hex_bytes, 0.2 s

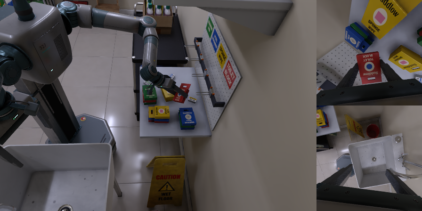R -349 568 286, 0 100 0, -29 0 -96, 128. L 187 847 765, 74 67 5, -55 56 62, 78. Base. Camera 974, 5 78 62, 100 -7 0

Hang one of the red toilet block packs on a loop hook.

8008008008008008000008137087DC95D636A9D695800800800
